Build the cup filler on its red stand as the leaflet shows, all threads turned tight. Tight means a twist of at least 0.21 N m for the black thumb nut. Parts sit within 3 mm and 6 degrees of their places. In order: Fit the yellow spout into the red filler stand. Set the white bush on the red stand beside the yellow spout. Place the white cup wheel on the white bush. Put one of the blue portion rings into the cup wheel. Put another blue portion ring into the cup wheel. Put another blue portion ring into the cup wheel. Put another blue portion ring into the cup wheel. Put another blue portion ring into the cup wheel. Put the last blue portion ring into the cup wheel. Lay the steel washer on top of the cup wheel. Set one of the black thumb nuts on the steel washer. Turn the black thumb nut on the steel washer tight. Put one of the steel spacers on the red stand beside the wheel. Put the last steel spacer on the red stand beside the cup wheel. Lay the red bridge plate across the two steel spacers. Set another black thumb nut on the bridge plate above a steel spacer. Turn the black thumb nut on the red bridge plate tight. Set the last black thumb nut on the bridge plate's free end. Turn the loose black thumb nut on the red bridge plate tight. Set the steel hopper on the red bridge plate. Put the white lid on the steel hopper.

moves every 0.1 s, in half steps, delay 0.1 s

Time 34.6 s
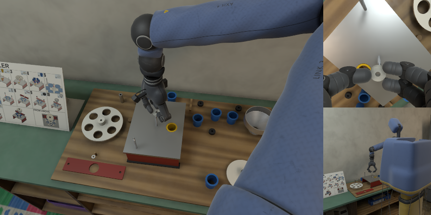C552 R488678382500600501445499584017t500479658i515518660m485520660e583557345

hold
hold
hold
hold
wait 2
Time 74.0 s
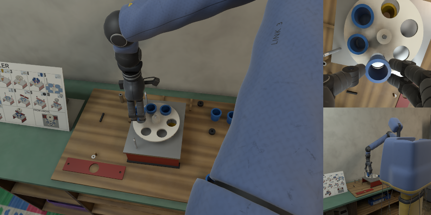C552 R471675385500600501501501400038t500469676i515530678m485529677e561536353

hold
hold
R497506499t500510498i500491498m500493499
R497510499t500512497i500490498m500492498
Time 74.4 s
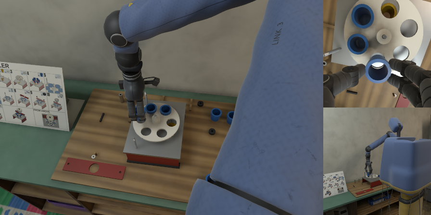C552 R471675385500600501500501400038t500469676i515530678m485529677e561536353

R499512498t500514496i500489497m500490498
R499512498t500511497i500491498m500492498
R497514499t500510497m500493498
R497516499t500509498
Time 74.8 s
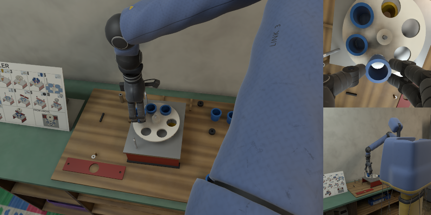C552 R471678385500600501500501400038t500469676i515530678m485529678e561538353

R497516499i500492498e497506503
R497518499e497506503
R497518499m500494499
R499520496
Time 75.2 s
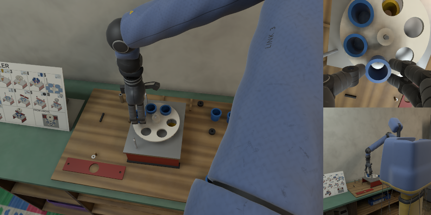C552 R471682385500600501500501400038t500469676i515530678m485529677e559539354

R499522496t500509498
R499520496
Ri500493498
R497504499t500508498
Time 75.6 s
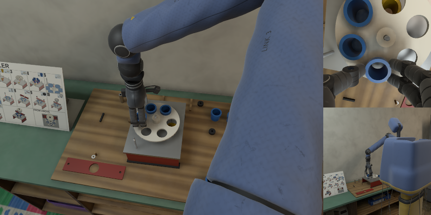C552 R472686385500600501500501400038t500469677i515530678m485530678e559543355

Rm500495499
hold
Rt500506498i500495499m500496499
R497498497t500502500i500498500m500499500
Rt500499500i500501500m500501500
R499496498t500498500i500502500m500502500
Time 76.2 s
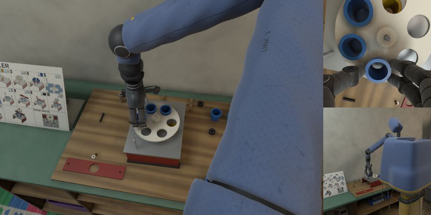C552 R471686385500600501500501400039t500469677i515530678m485530678e559543356

R499494498t500497500i500503500m500503500
R499484498t500497500i500503500m500503500
R499472496
R507456489
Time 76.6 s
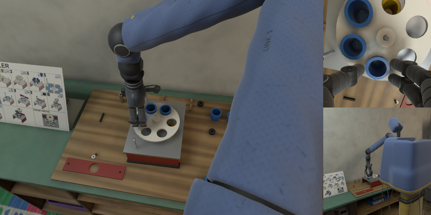C552 R472684385500600501500501400045t500466677i515533678m485533678e560542355

R519446481m500501500e529462474
R540456462500498500500e545464464
R560476445e563478456
R571502435e572498455
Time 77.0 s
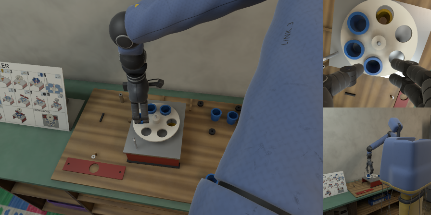C552 R477674381500600502501502400047t500464677i515534678m485534678e566534349

R575520433
R571532435e583544458
R569538435497498499500e589564456
R569540435e582562454
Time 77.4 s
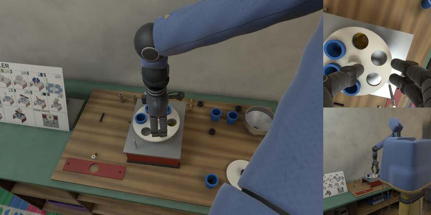C552 R493677367500600502501502400047t500464677i515534678m485534678e583538340

R570538437e589568444
R568538438e585566438
R571540435e579550432
R569538435499498498500e572540430
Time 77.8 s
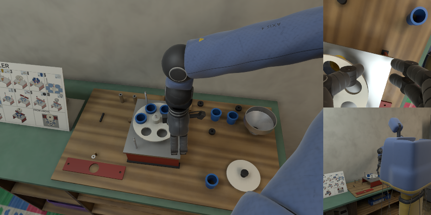C552 R507684355500600501502501400047t500464677i515534678m485534678e602552328

R567540436e579562419
R566538438e578566411
R567538440e567548411
R560534445e557530416
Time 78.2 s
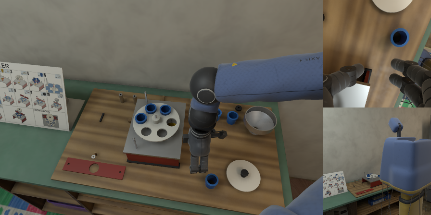C552 R525694340500600501503501400047t500464677i515534678m485534678e618564311

R550528452500498500500e545520424
R537522465e534516438
R524516475
R510508486
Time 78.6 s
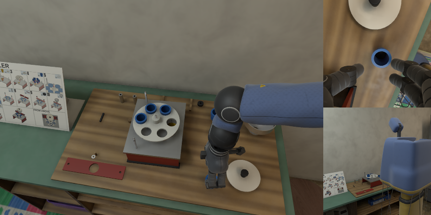C552 R537700330500600501504501400047t500464677i515534678m485534678e628570296

R503502495
hold
hold
R497514499e503520495
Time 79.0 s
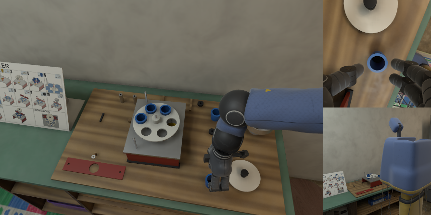C552 R538701329500600501504501400047t500464677i515534678m485534678e629571293

R497530499e506538492
R497540499e503536497
R497540499502500499500e502528499
R497532499
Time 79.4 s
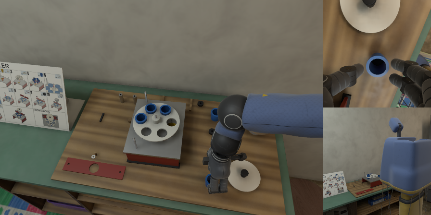C552 R538707329501600500504500400047t500464677i515534678m485534678e629576294

R497522499
R497512499
hold
hold
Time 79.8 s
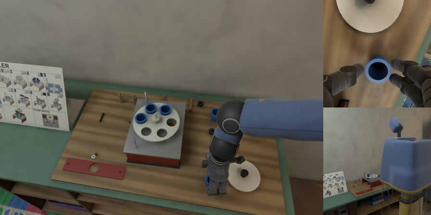C552 R538712329501600501504501400047t500464677i515534678m485534678e629579295

hold
Rt500506500i500494500m500495500
hold
Rm500495500
Rt500504499i500497499m500498499
Rt500510497i500492498m500493498
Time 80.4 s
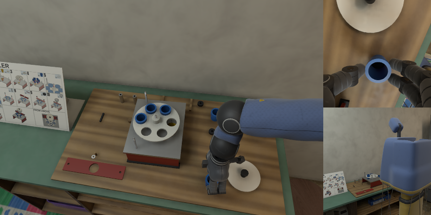C552 R538712329501600501504501400041t500468677i515531679m485531678e629579295

Rt500515495i500489496m500490497
Rt500513496i500490497m500491498
Rt500513496i500489497m500490498
R497498499
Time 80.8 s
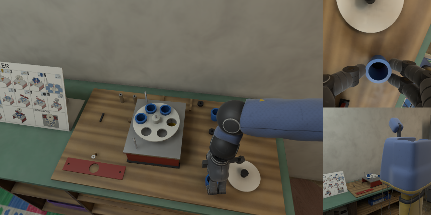C552 R538712329501600501504501400038t500470676i515530678m485530678e629579295

R497494499t500513496
R497490499
R499486496
R499482496
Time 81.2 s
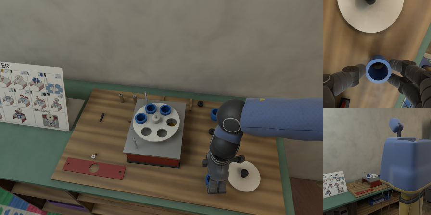C552 R538711329501600501504501400038t500470676i515530678m485530678e629579295

R497478499
R494470500500496500500
R490458503500490500500
R478444511499482498500e494468513
